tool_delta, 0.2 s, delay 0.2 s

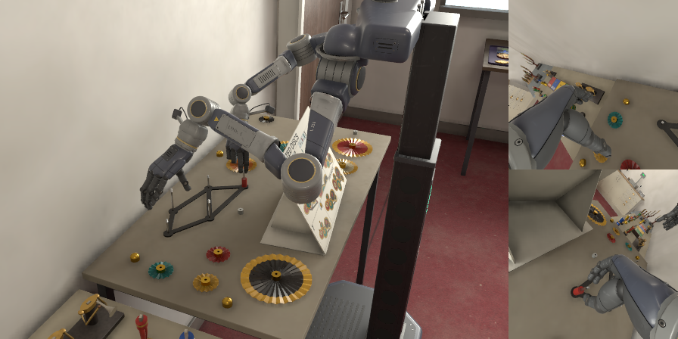R -35 853 1483, 0 100 0, -1 0 -100, 27, tips 15 26 124, 23 68 125, 7 68 125, -10 40 66, -21 39 60. L -223 715 1101, 0 100 0, 83 0 56, 96, tips 15 12 123, 21 -106 124, 4 -106 125, -13 -107 122, -28 -104 102. Base. Camera 1735, 0 50 86, 100 0 0

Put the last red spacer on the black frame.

R490458474500500530499t500500500i500500500r500500500l501500500 L500500500 B500500500
